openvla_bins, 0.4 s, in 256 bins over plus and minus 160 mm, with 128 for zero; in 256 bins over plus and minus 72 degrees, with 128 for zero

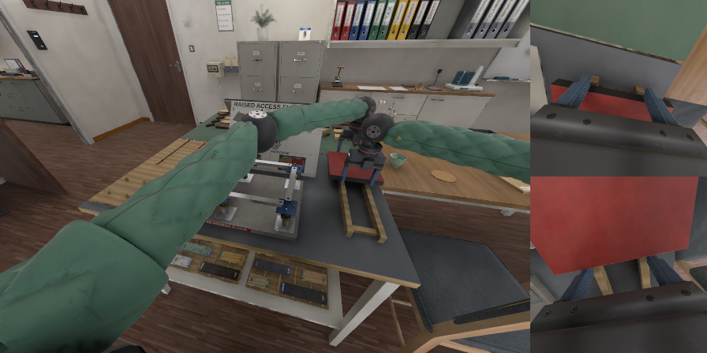R 353 14 678, 1 80 60, 97 14 -19, 90. L 403 -113 847, 0 80 60, 97 14 -19, 90. Base. Camera 453, -1 -80 -60

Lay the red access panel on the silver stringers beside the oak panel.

129 122 128 128 128 128 208 127 127 122 128 128 128 208 128 128 128
